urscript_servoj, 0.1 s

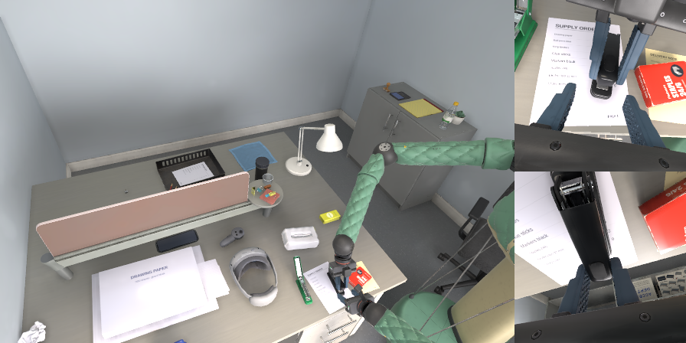R joints 71 22 -102 83 94 -53 -54, 754 89 47, -14 40 -91, -94 -34 0, 27. L joints 67 50 -103 100 97 -18 143, 743 137 61, 26 -70 -67, -94 -35 0, 59. Torso joints 793. Base. Camera 1187 808 1345, -1 -74 -68, -100 -5 7
servoj([1.2345, 0.3764, -1.7733, 1.4514, 1.6453, -0.9235, -0.9418]) # right
rq_move(193) # right
servoj([1.1634, 0.8668, -1.7991, 1.7435, 1.6935, -0.3126, 2.4956]) # left
rq_move(118) # left
set_torso([0.793])
set_base([0.000, 0.000, 0.0000])

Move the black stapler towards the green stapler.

servoj([1.2324, 0.3736, -1.7752, 1.4477, 1.6420, -0.9215, -0.9405]) # right
rq_move(212) # right
servoj([1.1649, 0.8673, -1.8083, 1.7491, 1.6890, -0.3070, 2.5014]) # left
set_base([0.000, 0.000, -0.0002])
